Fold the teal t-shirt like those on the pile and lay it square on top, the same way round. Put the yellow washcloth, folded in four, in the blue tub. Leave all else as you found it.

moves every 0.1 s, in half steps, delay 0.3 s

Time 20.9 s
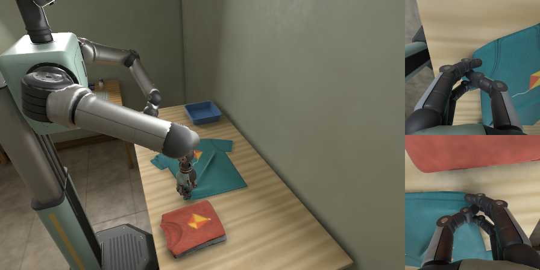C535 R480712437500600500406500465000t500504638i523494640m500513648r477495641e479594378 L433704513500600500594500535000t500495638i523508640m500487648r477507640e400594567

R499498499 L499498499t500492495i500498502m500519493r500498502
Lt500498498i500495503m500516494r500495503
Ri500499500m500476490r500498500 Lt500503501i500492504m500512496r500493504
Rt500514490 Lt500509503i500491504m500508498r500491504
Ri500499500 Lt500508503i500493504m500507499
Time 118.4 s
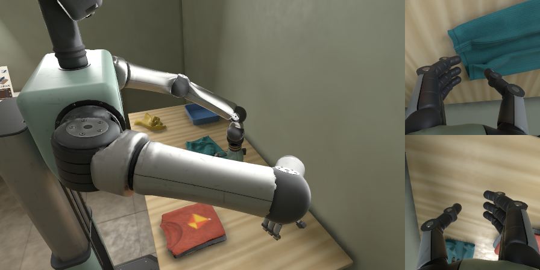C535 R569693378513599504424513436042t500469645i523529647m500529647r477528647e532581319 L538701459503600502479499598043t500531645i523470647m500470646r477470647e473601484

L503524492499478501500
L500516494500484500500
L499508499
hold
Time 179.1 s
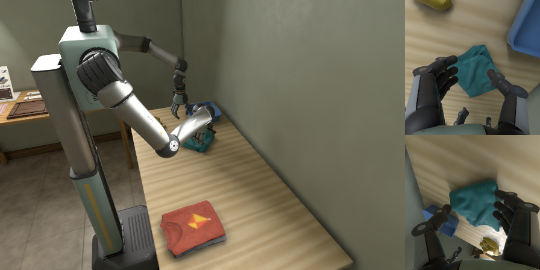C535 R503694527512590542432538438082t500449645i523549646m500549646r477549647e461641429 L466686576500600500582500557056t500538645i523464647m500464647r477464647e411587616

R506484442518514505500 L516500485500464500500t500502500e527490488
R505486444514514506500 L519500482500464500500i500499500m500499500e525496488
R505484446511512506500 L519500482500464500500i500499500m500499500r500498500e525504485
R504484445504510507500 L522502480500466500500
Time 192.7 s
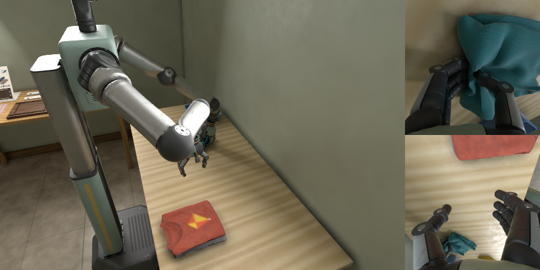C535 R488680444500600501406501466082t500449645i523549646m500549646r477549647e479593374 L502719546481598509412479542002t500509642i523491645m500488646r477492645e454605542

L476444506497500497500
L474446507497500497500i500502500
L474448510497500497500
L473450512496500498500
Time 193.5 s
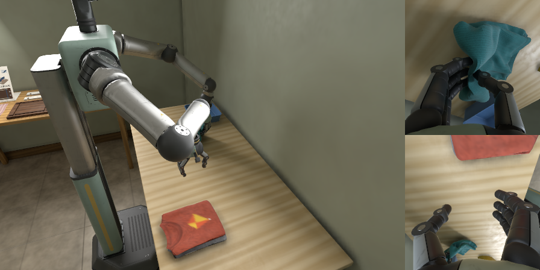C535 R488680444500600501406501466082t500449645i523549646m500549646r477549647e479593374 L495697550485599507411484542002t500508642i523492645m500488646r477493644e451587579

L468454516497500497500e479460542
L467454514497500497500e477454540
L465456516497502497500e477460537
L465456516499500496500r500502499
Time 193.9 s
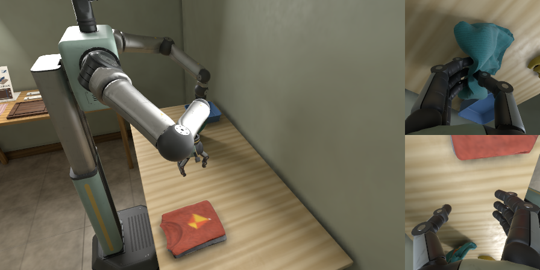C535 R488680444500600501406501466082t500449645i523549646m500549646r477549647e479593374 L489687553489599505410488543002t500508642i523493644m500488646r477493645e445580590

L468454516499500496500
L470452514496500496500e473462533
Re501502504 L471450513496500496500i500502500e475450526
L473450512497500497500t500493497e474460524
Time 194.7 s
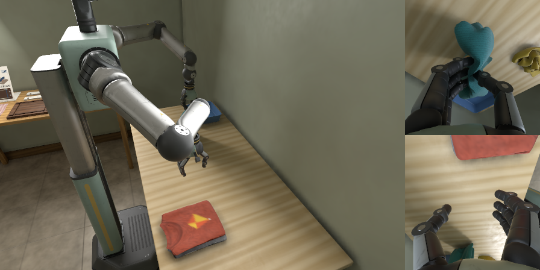C535 R488680444500600501406501466082t500449645i523549646m500549646r477549647e479594374 L477667558496600502410495543002t500508642i523493645m500488647r477494644e432563605

L481456506497500497500e477466513
L486468505e483478511
L490478504499500499500r500502500e487490507
L494488503m500509497e493496504
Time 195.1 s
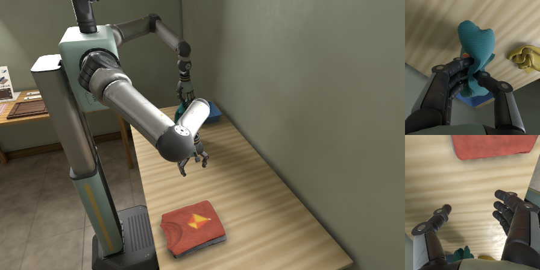C535 R488680444500600501406501466082t500449645i523549646m500549646r477549647e479593374 L472656561499600500410499544002t500507643i523494645m500488647r477494644e426555609

Le500500500
Li500502499r500502499
hold
hold
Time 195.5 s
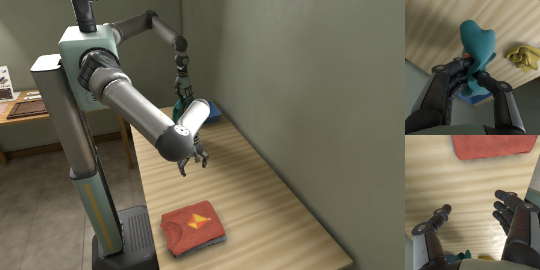C535 R488680444500600501406501466082t500449645i523549646m500549646r477549647e479594374 L471653561500600499410500544002t500507643i523494645m500487647r477495645e424553610

hold
hold
L497498497
hold
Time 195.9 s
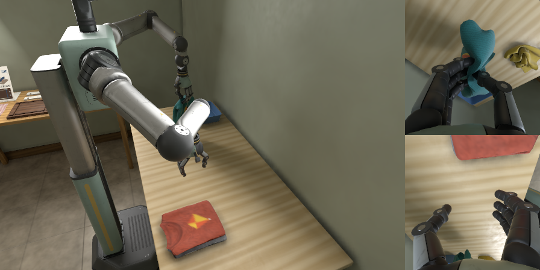C535 R488680444500600501406501466082t500449645i523549646m500549646r477549647e479594374 L471653561500600499410500544002t500507643i523494644m500487647r477495645e424553610

L497498500
hold
hold
hold
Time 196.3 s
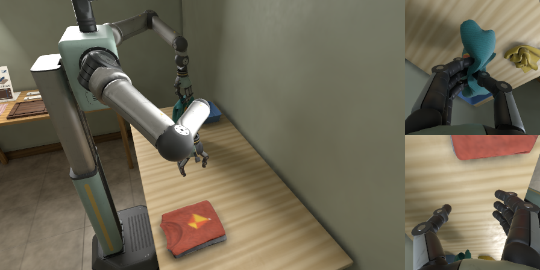C535 R488680444500600501406501466082t500449645i523549646m500549646r477549647e479594374 L471653561500600499410500544002t500507643i523494644m500487647r477495645e424553610

hold
hold
hold
hold
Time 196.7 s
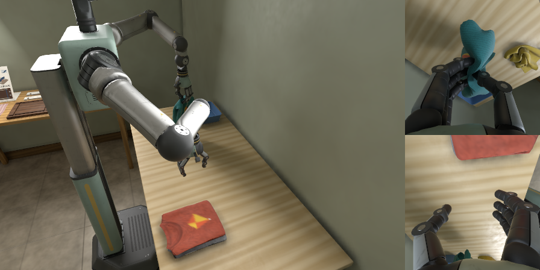C535 R488680444500600501406501466082t500449645i523549646m500549646r477549647e479594374 L471653561500600499410500544002t500507643i523494644m500487647r477495645e424553610

hold
hold
hold
hold
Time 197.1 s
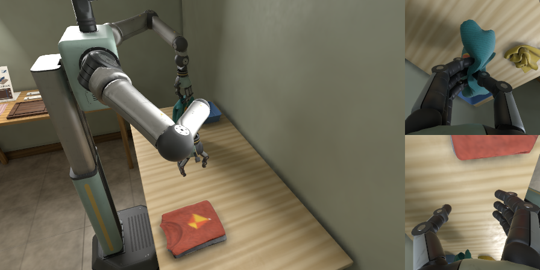C535 R488680444500600501406501466082t500449645i523549646m500549646r477549647e479594374 L471653561500600499410500544002t500507643i523494644m500487647r477495645e424553610

L502498496500506500500
L509498492500514500500
L515498489501522499500
L519496485501528499500
L520496484500532500500
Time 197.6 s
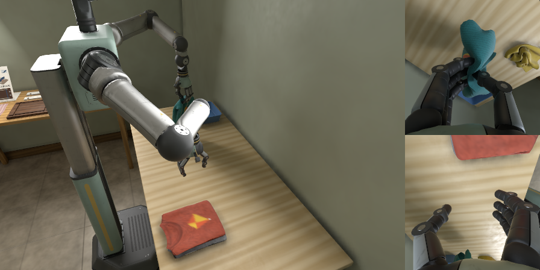C535 R488680444500600501406501466082t500449645i523549646m500549646r477549647e479594374 L472653560500600499412500548002t500507643i523494644m500487647r477495645e425553609

L520496484500532500500
L518498484500532500500
L518498484501532499500e523492478
L519498485501532499500i500502500e525488474
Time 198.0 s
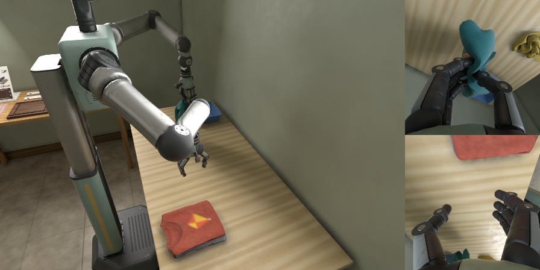C535 R488680444500600501406501466082t500449645i523549646m500549646r477549647e479594374 L477652557500600500425500566002t500507643i523494644m500487647r477495644e430552606

L520496484500530500500
L520496484500530500500
L519498485500532500500
L519498485501532499500t500492496
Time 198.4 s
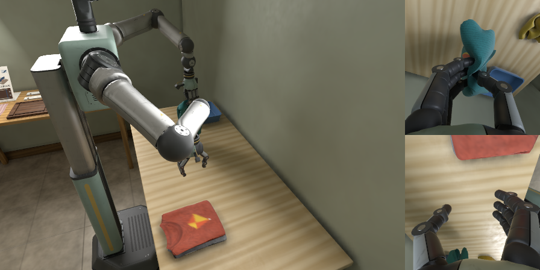C535 R488680444500600501406501466082t500449645i523549646m500549646r477549647e479594374 L482652553500600500443500582002t500507643i523494645m500487647r477495644e434550601

L519498485501532499500
L518498484500530500500m500510497
L518498484499530499500
L518498484499532499500
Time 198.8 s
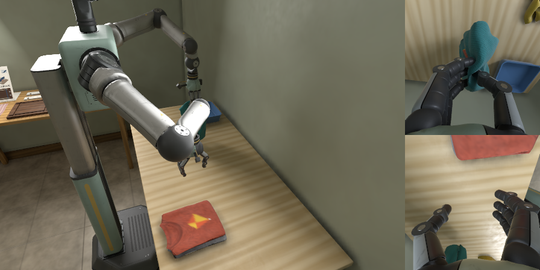C535 R488680444500600501406501466082t500449645i523549646m500549646r477549647e479594374 L486652550500600501464499593001t500507643i523495645m500487647r477495644e438550597

L518498487501532499500
L518498487501530499500
L518498484500530500500e518492475
L518498484500532500500e518490472
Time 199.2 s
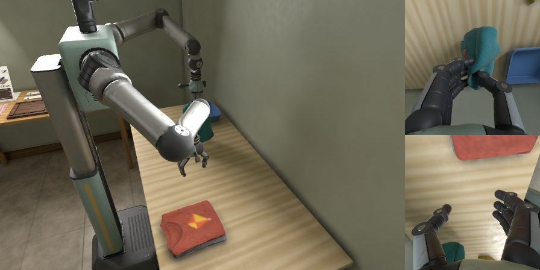C535 R488680444500600501406501466082t500449645i523549646m500549646r477549647e479594374 L491652547500600500487500599001t500507643i523495645m500488647r477495644e442549593

L518498484500532500500
L518498487500532500500
L518498487501530499500
L516500485501532499500
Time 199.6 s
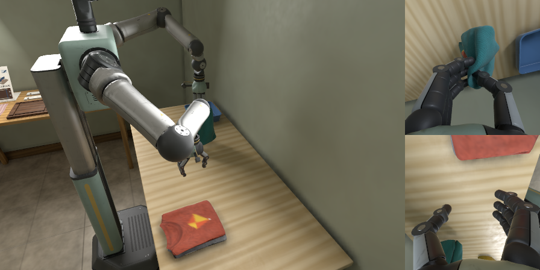C535 R488680444500600501406501466082t500449645i523549646m500549646r477549647e479594374 L495652543500600500511500599001t500507643i523495645m500488647r477495644e446547587

L516500485499532499500
L516500485499530499500
L518502487500530500500
L518502487500532500500
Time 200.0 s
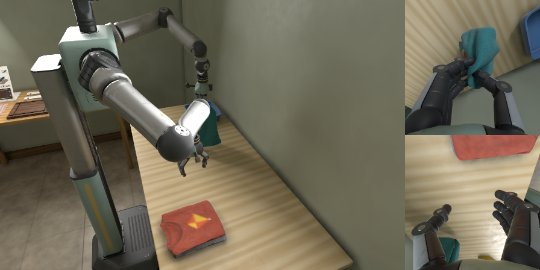C535 R488680444500600501406501466082t500449645i523549646m500549646r477549647e479594374 L500652539500600500534500594001t500507643i523495645m500488647r477495644e448547583

L516502485501532499500
L516502485501532499500
L516502485500530500500
L516502485500530500500e514496468
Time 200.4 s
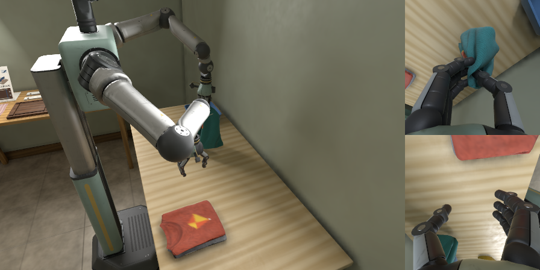C535 R488680444500600501406501466082t500449645i523549646m500549646r477549647e479594374 L504653536500600500555500583001t500507643i523495645m500488647r477495644e451547577

L516504485500532500500
L516502485501532499500
L516504485499532499500
L518504487499532499500
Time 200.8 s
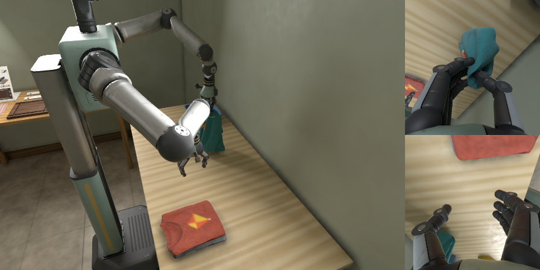C535 R488680444500600501406501466082t500449645i523549646m500549646r477549647e479594374 L508654533500600500573500568001t500507643i523495645m500488647r477495644e454546571

L515504486500530500500
L513502485501528499500
L512502489501526499500
L507502490500520500500
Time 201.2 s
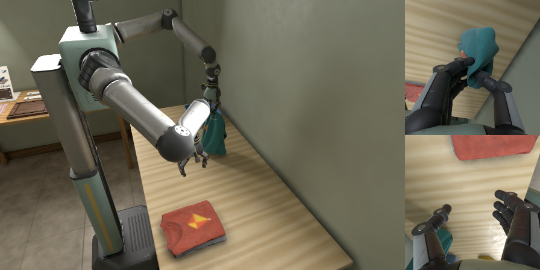C535 R488680444500600501406501466082t500449645i523549646m500549646r477549647e479594374 L513655529500600500587500549001t500507643i523495645m500488647r477495644e456546565

L506500495499514499500
hold
L497498503500502500500
hold
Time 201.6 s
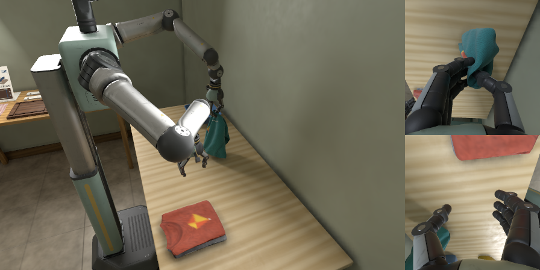C535 R488680444500600501406501466082t500449645i523549646m500549646r477549647e479594374 L515656527500600500594500535001t500507643i523495645m500488647r477495644e458547561

hold
hold
hold
hold
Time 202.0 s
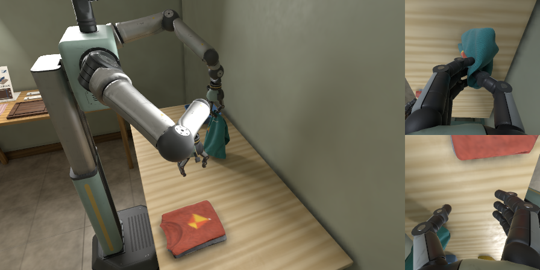C535 R488680444500600501406501466082t500449645i523549646m500549646r477549647e479594374 L515656527500600500594500534001t500507643i523495645m500488647r477495644e458547561

hold
hold
hold
hold
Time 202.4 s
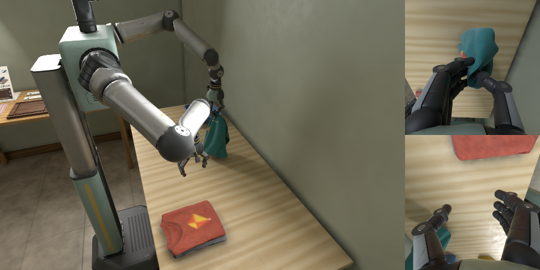C535 R488680444500600501406501466082t500449645i523549646m500549646r477549647e479594374 L515656527500600500594500534001t500507643i523495645m500488647r477495644e458547561

hold
hold
hold
hold
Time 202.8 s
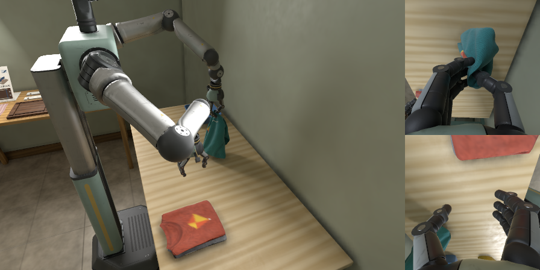C535 R488680444500600501406501466082t500449645i523549646m500549646r477549647e479594374 L515656527500600500594500534001t500507643i523495645m500488647r477495644e458547561

hold
hold
hold
hold
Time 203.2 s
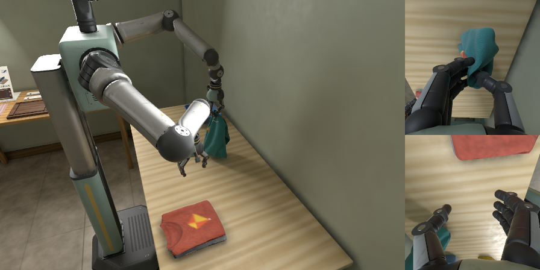C535 R488680444500600501406501466082t500449645i523549646m500549646r477549647e479594374 L515656527500600500594500534001t500507643i523495645m500488647r477495644e458547561

hold
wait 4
R496500504t500501500 L490508498
R493500507i500499500m500499500r500499499e508496509 L483520497502500496500
R491502511501500499500e510494510 L475530493503500494500
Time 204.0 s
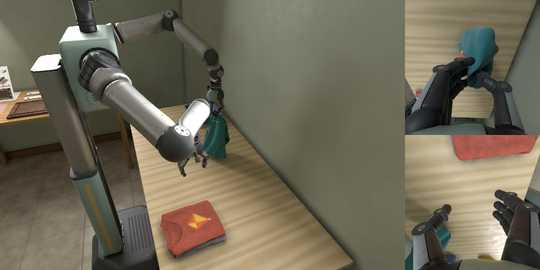C535 R488680444500600501406501466082t500449645i523549646m500549646r477549647e479594374 L515656527500600500594500534001t500507643i523495645m500488647r477495644e458547561

R490502515t500502500i500498500m500498500r500499500e510494507 L468536489502498493500
R488504514503500497500t500503500r500499500e507498510 L461538487502500493500
R490504515502500496500t500507500i500496500m500496500r500497500e508498509 L459534489503500492500
R490504515502500496500t500500501i500499500m500499500r500499500e510498510 L458532487503500492500
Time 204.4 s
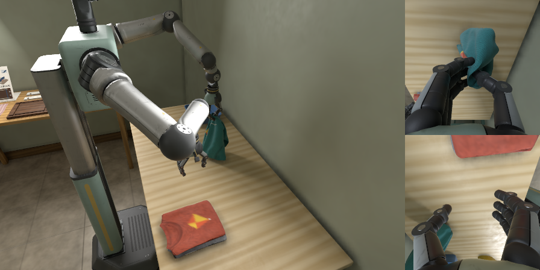C535 R487681446501600501406501466081t500450644i523548646m500548646r477548646e481593376 L511663525503600501594496535001t500507643i523495645m500488647r477495644e458549563

R490504515503500497500t500503500i500497500m500497500r500497500e508498512 L455530484502500490500
R490504515t500499500i500499500m500499500r500499500e508498509 L453528484502500490500
R490504515503500497500t500501500i500498500m500498500r500498500e508496509 L450528484503500492500
R490504515t500505500i500496500m500496500r500496500e508498512 L451530485503500492500e500536508
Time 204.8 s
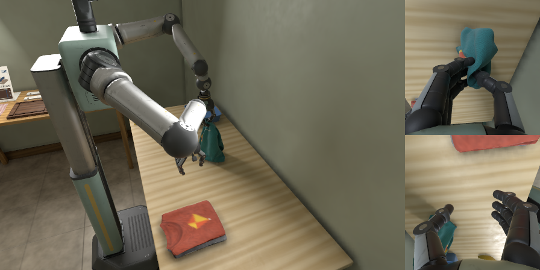C535 R485682449503600503406504466075t500453645i523546646m500546646r477546646e482592377 L503670522510599503593490534001t500507643i523495645m500488647r477495644e458552565

R490502515502500496500t500501500i500499500m500499500r500499500e508500512 L453530484503500492500e501548513
R490504515e509500513 L457532486503500492500e501542501
R490504515503500497500t500499500i500500501m500500501r500500501e508498512 L457532486503500492500
R491504514t500500501m500500501 L457534486503500492500
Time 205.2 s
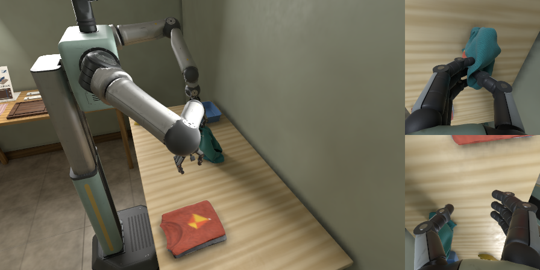C535 R484684452505600505406507466070t500455645i523543646m500543646r477543646e484592379 L493677519516599506593483534001t500507643i523495645m500488647r477495644e458559567

R490504512503500497500t500501500m500499500 L458534487503500492500
R488504514t500504500i500498500m500498500r500498500 L460536486502500493500
R488504517503500497500t500501500i500499500m500499500r500499500 L460536486502500493500
R488504517t500502500m500499500 L459538489503500492500e502548485
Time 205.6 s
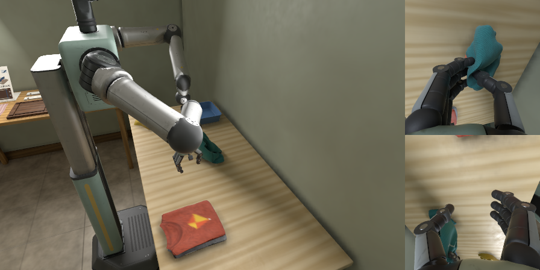C535 R482685455507600506406509466071t500455645i523543647m500543647r477543647e485592381 L484685515522597508591476533001t500507643i523495645m500488647r477495644e459565564

R490504515502500496500t500506499i500497499m500496499r500497499 L459538489503500492500e497560494
R491504514t500501500i500500499m500500499r500500499 L461538487502500493500e495560491
R488504514501500499500t500505500i500497500m500498500r500497500 L461538487502500493500e495556488
R488504514503500497500t500499500i500499500r500499500 L462540489502500493500e494554484
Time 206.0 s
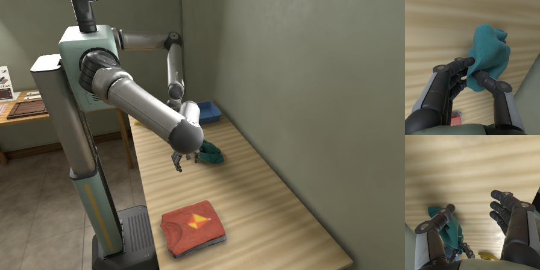C535 R480686458509599508406511466066t500458645i523542647m500541647r477542647e486594384 L476693513527596510590471533001t500507643i523495645m500488647r477496644e459575561

R490504515t500499500i500498500r500498500 L464540487502500493500e489560488
R490504515503500497500t500499500 L465540489503500492500e483568494
R490504515m500499500 L464540490e478570493
R490504515502500496500t500501500i500499500r500499500 L462540489502498496500e482558492
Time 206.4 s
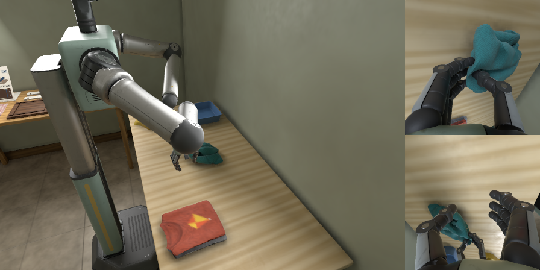C535 R479687461511599509407513466063t500459645i523540646m500540647r477540646e486596386 L469702510532594511588466532001t500507643i523495645m500488647r477496644e458588559

R490504515m500499500 L465540489e479556492
R490504512501500499500t500504500i500498500m500498500r500498500 L468536489500500497500e474556502
R491502511503500497500t500501500i500499500r500499500 L471532492r500501500e471552507
R493502510t500503500i500498500m500498500r500498500 L475526493e480534502
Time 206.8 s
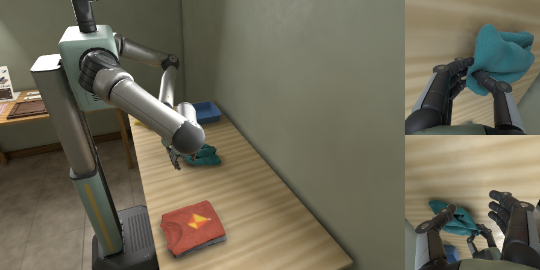C535 R477689464513599511407515467062t500459645i523539646m500539647r477539646e487599388 L462711507535593513587463533001t500507643i523495645m500488647r477496644e454601557

R494500508t500499500i500499500m500499500r500499500 L483518497e490518498
L490508498
Rt500499500
hold
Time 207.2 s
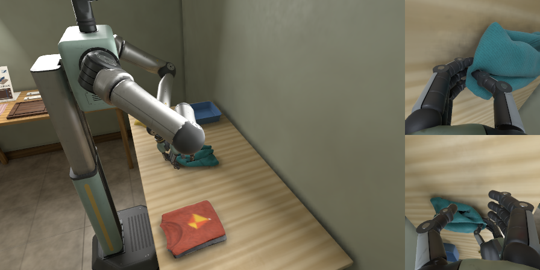C535 R476689466514598512407517467058t500461645i523538646m500537647r477538646e487600390 L457717505536593513587462532001t500507643i523495645m500488647r477496644e449609558

hold
L494496500t500494497m500508497r500499500
L490494498501500501500t500498500i500498501m500506498r500497501
L490494498t500507502i500492502m500499499r500491502
L490492498t500506502i500494502m500501499r500494502
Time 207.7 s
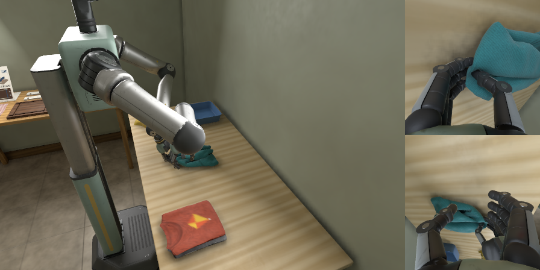C535 R476689466514598512407517467059t500461645i523538646m500537647r477538646e487600390 L457717505536593513587462532001t500507643i523495645m500488647r477496644e449610558

L492492500499500501500t500510501i500492501m500497499r500492501
L492492500t500505501i500497501m500499500r500498501
L493490501t500505500i500495500m500496500r500495500
L493490498499500501500t500502500i500498500m500499500r500498500
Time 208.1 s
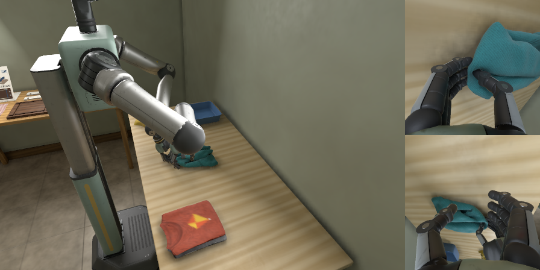C535 R476689466514598512407517467059t500461645i523538646m500537647r477538646e487600390 L455716505535593513587463532006t500511644i523490646m500488646r477489646e449610557

L494490500t500505500i500495500m500495500r500495500
L494490500500500503500t500502500i500498500m500498500r500498500
L493488501t500504500i500495500m500495500r500495500
L493488501t500502500i500498500m500499500r500498500
